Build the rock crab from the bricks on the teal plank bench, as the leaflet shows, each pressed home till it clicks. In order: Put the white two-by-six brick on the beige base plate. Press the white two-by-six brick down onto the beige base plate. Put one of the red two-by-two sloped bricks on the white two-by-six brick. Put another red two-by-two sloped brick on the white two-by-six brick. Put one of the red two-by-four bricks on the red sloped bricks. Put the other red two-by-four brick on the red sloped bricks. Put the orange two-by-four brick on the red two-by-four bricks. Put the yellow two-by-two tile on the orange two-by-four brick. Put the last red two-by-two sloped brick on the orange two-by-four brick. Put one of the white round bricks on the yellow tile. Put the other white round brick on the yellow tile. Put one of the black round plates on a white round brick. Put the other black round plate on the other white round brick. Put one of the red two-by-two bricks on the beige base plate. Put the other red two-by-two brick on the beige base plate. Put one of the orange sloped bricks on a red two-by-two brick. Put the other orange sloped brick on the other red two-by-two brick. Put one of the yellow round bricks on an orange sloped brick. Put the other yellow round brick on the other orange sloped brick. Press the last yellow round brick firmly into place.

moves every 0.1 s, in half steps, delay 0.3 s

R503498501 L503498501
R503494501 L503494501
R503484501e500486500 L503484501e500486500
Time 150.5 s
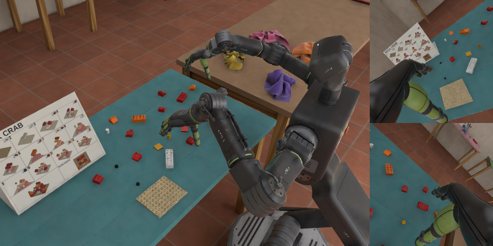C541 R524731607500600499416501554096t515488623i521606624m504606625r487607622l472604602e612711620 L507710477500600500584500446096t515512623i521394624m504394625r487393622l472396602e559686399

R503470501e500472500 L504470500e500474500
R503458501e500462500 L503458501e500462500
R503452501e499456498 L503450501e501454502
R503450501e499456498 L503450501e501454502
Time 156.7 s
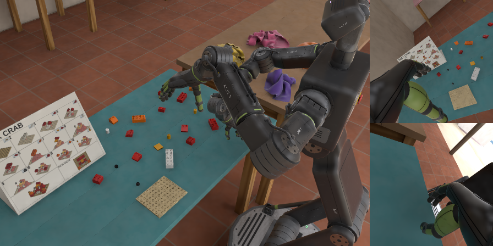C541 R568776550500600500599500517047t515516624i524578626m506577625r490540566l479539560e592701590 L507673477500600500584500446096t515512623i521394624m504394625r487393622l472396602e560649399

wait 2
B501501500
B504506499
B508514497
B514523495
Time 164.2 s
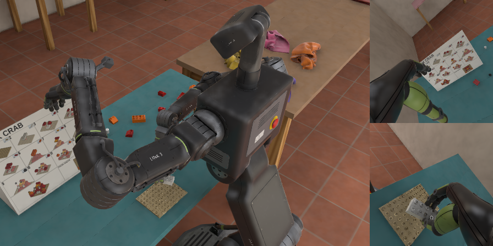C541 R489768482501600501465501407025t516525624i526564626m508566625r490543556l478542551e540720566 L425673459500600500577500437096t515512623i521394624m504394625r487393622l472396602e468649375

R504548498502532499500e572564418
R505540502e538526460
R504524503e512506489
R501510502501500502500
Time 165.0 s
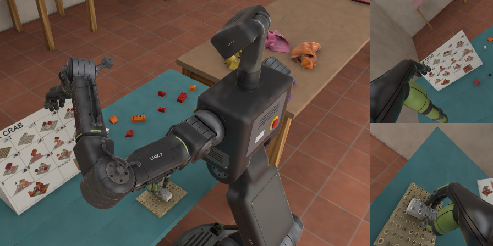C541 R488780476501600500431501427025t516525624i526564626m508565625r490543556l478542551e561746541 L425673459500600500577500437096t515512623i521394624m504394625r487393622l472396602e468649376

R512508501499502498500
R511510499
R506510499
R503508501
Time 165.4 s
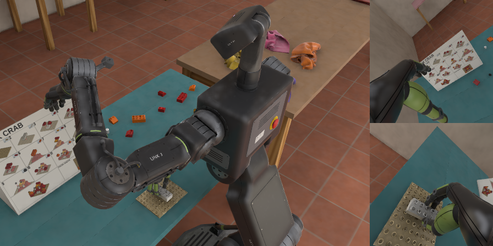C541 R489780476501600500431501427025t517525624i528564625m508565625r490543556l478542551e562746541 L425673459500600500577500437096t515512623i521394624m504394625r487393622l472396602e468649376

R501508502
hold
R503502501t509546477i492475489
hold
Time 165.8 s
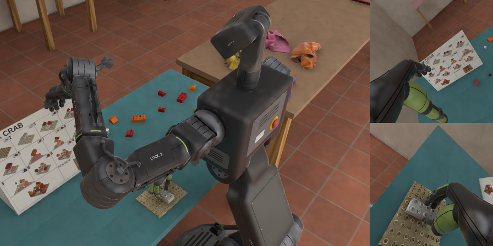C541 R489782476501600500431501428025t517525624i528564625m508566625r490543556l478542551e563747541 L425673459500600500577500437096t515512623i521394624m504394625r487393622l472396602e468649376

hold
R503502501i489475488m497479490
hold
R501502502
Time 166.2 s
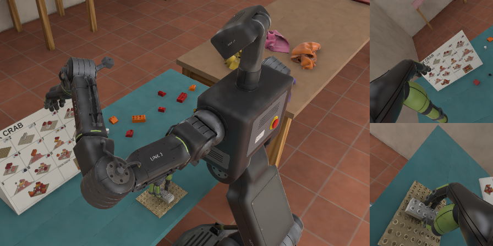C541 R489783476501600500431501428025t518524624i531563625m508565625r490543556l478542551e563747541 L425673459500600500577500437096t515512623i521394624m504394625r487393622l472396602e468649376

hold
hold
hold
R500500504500500500500
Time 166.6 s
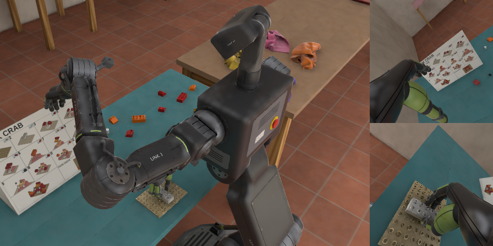C541 R489783476501600500431501427025t518524624i526564625m508565625r490543556l478542551e563747541 L425673459500600500577500437096t515512623i521394624m504394625r487393622l472396602e468649376

R500496504500498500500
R499500503
R500504500t504547476i494474489m498482491
hold
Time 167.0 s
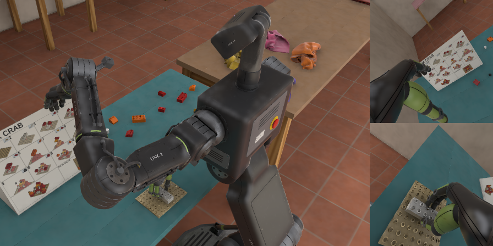C541 R489783476501600500432501427025t520524624i526564625m508564624r490543556l478542551e562746541 L425673459500600500577500437096t515512623i521394624m504394625r487393622l472396602e468649376

hold
Rt501547477m498483492
hold
R503502501
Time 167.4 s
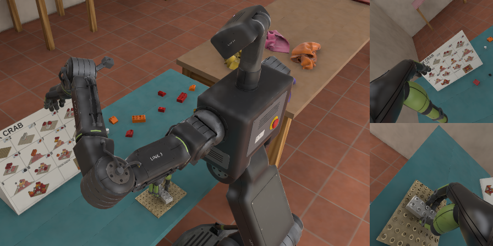C541 R489783476501600500432501427024t523524624i525565625m507562624r490543556l478542551e562746541 L425673459500600500577500437096t515512623i521394624m504394625r487393622l472396602e468649376

R503494501t500547477m498484492
R503486501
hold
R500492500
Rt501546477m499482492
R503498501
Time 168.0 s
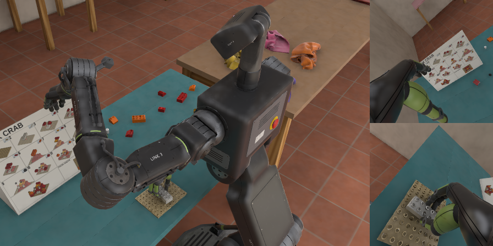C541 R489781477502600500432501427025t521525624i525565626m506563625r490543556l478542551e562746541 L425673459500600500577500437096t515512623i521394624m504394625r487393622l472396602e468649376

R503500501500498500500
R501500497499488498500
R500502496499480498500t501546477m501481490
R500502496500484500500
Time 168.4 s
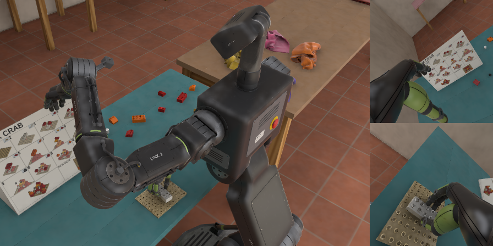C541 R489781477501600500432501427025t519525624i525565626m505564625r490543556l478542551e562746541 L425673459500600500577500437096t515512623i521394624m504394625r487393622l472396602e468649376

R502504499500492500500
R503504501e494496505
R503506501
Rt509545478i495476490
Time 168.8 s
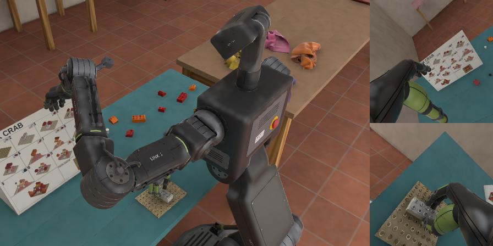C541 R488782476502600500440501420025t516525624i525564625m508565625r490543556l478542551e559745542 L425673459500600500577500437096t515512623i521394624m504394625r487393622l472396602e468649376

hold
hold
R503494501t511540482i492479492m495480492
R503490501500502500500t511537485i492481493m495482493
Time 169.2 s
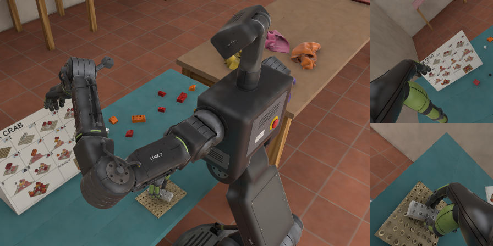C541 R488783476502600500441501419024t511526624i526563625m510567625r490543556l478542551e558744543 L425673459500600500577500437096t515512623i521394624m504394625r487393622l472396602e468649376

R501490502500518500500t511534487i493482493
R503492501500530500500t508532488i496481493m499484493
R503496501500522500500t505531489i497481493m500486494
Rt502530489i497482493m500488495
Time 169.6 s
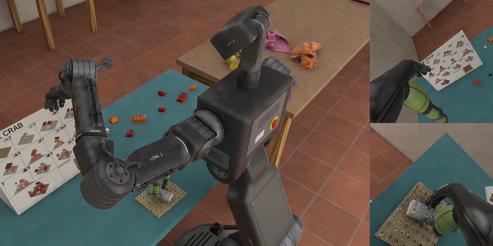C541 R488782476502600500439501421025t515525624i525565626m506566625r490543556l478542551e559745542 L425673459500600500577500437096t515512623i521394624m504394625r487393622l472396602e468649376

R503498501500502500500t501529490i497482494m500489496
Ri497483494m499490496
R503498501500498500500t501528491
R503500501496488502500
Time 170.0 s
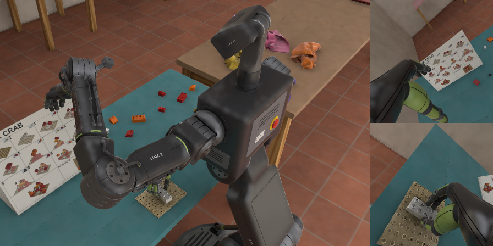C541 R488781476503600499429501429025t519524624i524565626m507565625r490543556l478542551e562746540 L425673459500600500577500437096t515512623i521394624m504394625r487393622l472396602e468649376

R503504501495480503500t501528491
R503502501496484502500i498484495
Rt501528491
hold
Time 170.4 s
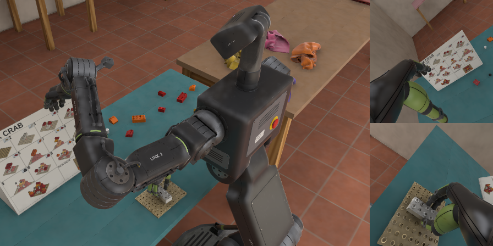C541 R488781476502600498432501427026t518524624i524565626m506565625r490543556l478542551e562746541 L425673459500600500577500437096t515512623i521394624m504394625r487393622l472396602e468649376

hold
hold
R503500501501502502500t500527491
R504502500501504502500
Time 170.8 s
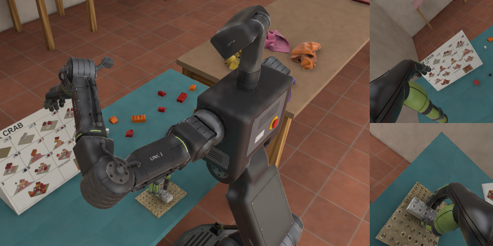C541 R489782476502600497437499422026t517524624i524565626m506565625r490543556l478542551e561745543 L425673459500600500577500437096t515512623i521394624m504394625r487393622l472396602e468649376

R504504498
R504506498
hold
R503502501
hold
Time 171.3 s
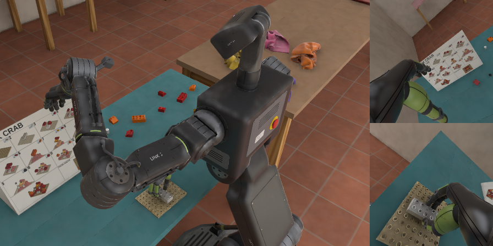C541 R489783476501600498435499424026t516525624i524565626m506566625r490543556l478542551e562746542 L425673459500600500577500437096t515512623i521394624m504394625r487393622l472396602e468649376

hold
R505498502500504500500
R505496502500506500500
R504500503
R503502501
R503502501
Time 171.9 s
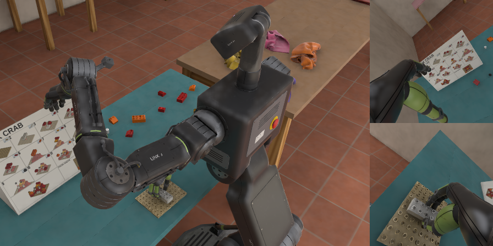C541 R489783476501600497434499425026t515525624i524565626m506566625r490543556l478542551e562746542 L425673459500600500577500437096t515512623i521394624m504394625r487393622l472396602e468649376

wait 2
R503506501
R503512501
R504514503
R504516503
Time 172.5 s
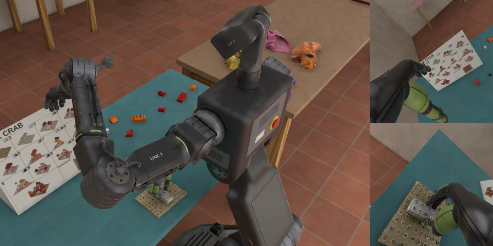C541 R489783476501600497433498425026t515525624i524565626m506566625r490543556l478542551e563746541 L425673459500600500577500437096t515512623i521394624m504394625r487393622l472396602e468649376

hold
R504514503502500499500
hold
hold
R504494503500502500500
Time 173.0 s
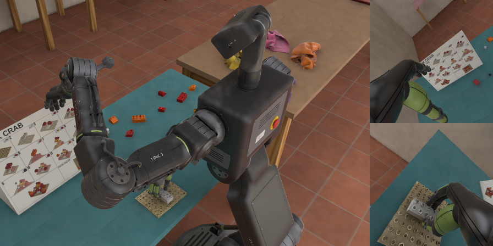C541 R489783476500600497433498425026t515524624i524564626m506565625r490543556l478542551e563746541 L425673459500600500577500437096t515512623i521394624m504394625r487393622l472396602e468649375

R504492503
R501496502500502500500
R504502503
R503504501
R503504501
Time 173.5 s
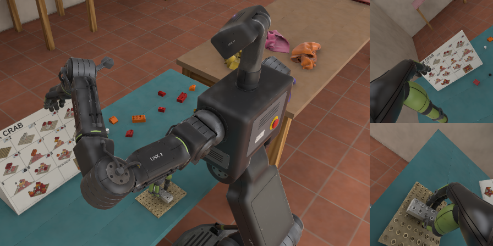C541 R489782476500600497433498426026t515524624i524565626m506565625r490543556l478542551e563747541 L425673459500600500577500437096t515512623i521394624m504394625r487393622l472396602e468649375

R503504501
hold
hold
R502500499
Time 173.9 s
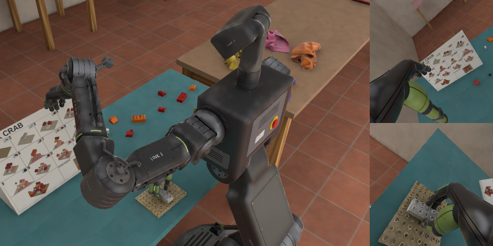C541 R489783476500600497432498426026t515524624i524565626m506565625r490543556l478542551e564747541 L425673459500600500577500437096t515512623i521394624m504394625r487393622l472396602e468649376

R502496499500502500500
R502500499
R502502499
R503502501
hold
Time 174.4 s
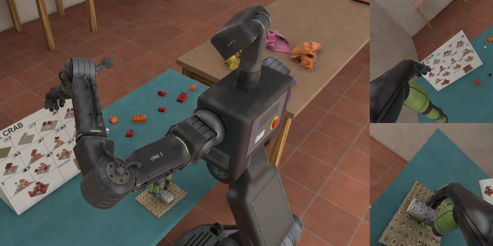C541 R489783476500600497432498427026t515524624i524565626m506565625r490543556l478542551e564747541 L425673459500600500577500437096t515512623i521394624m504394625r487393622l472396602e468649376

hold
R503502501
R503508501
R503514501
R504514503
R504516503
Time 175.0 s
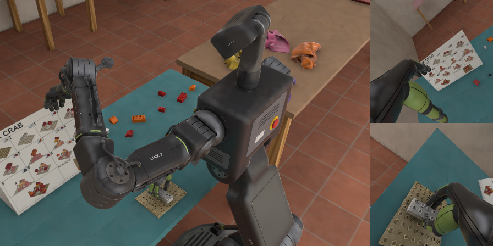C541 R489783476500600497432498427026t515524624i524565626m506565625r490543556l478542551e564747541 L425673459500600500577500437096t515512623i521394624m504394625r487393622l472396602e468649376

hold
R504514503
hold
hold
R503498501500500500500t501514497i499493498m500494498
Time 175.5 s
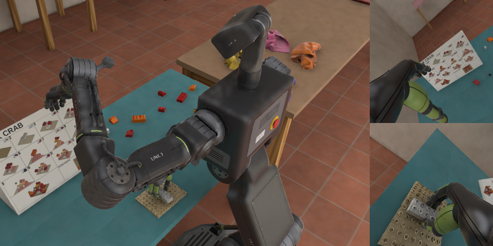C541 R489783476500600497432498427026t515524624i524564626m506565625r490543556l478542551e564747540 L425673459500600500577500437096t515512623i521394624m504394625r487393622l472396602e468649375

Rt500501500i500499500m500499500
Rt500498500i500502500m500502500
R503496501t500496500i500504500m500504500
R503482501t500494500i500511500m500509500r500499502l500499501
R500466500r501497503l501497503
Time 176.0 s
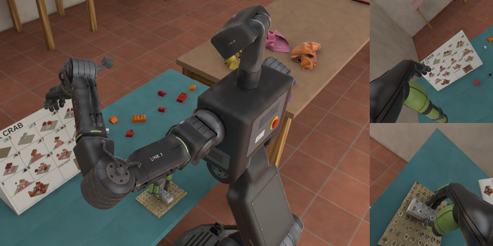C541 R489783475500600497432498427027t515523624i524565626m506565625r490543556l478542551e564747540 L425673459500600500577500437096t515512623i521394624m504394625r487393622l472396602e468649375

R498470496t500499500i500506500r500498506l501498505
R494484492i500501499r500499504l501499503
R485494483504500500500t500502500i500499499l500500502
R479498477r500500502l500500502
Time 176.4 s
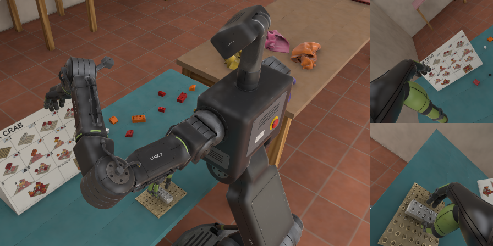C541 R489780476500600497431498427042t515517624i524574626m506573625r490542557l478540552e564747540 L425673459500600500577500437096t515512623i521394624m504394625r487393622l472396602e468649376

R484500481503500501500
R493502490r500500502
R498510496r500500502l501500502
R502516499500500500500r500500502
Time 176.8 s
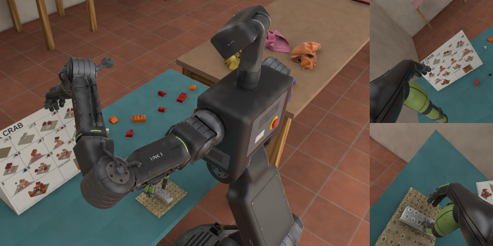C541 R485778472500600499432499427041t515519624i524575625m506575625r490540562l478539556e558746536 L425673459500600500577500437096t515512623i521394624m504394625r487393622l472396602e468649376

R503510501r500500502
Rr500500502l500500501
Rl500500501
hold
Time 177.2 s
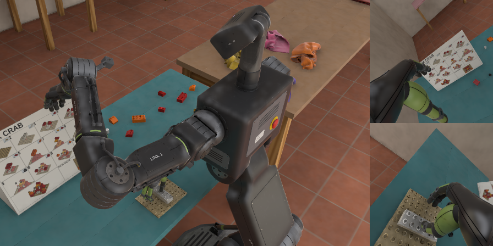C541 R484780471500600500432500427041t515519624i524575625m506575625r490540564l479539558e558747535 L425673459500600500577500437096t515512623i521394624m504394625r487393622l472396602e468649376

R503502501
R504512503
R504524503t500501500
R505536506
R508542507
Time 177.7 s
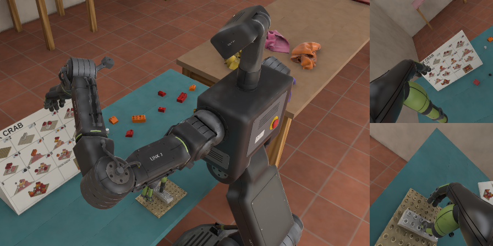C541 R484780471500600500432500427042t515518624i524575625m506575625r490540566l479539560e559747535 L425673459500600500577500437096t515512623i521394624m504394625r487393622l472396602e468649376

Rt500503501
Rt500503501
R506536508
Rt501503501
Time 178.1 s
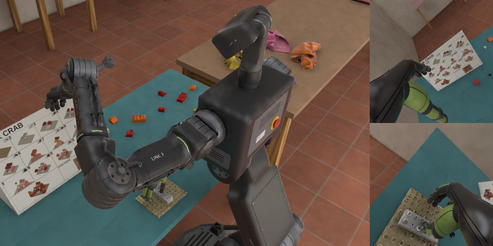C541 R484781471500600500432500427042t515518624i524575625m506575625r490540566l479539560e558747534 L426673459500600500577500437096t515512623i521394624m504394625r487393622l472396602e468649375

Rt501504501
hold
R499500503500500500500
R501498502t501504501
R501498497t501501501
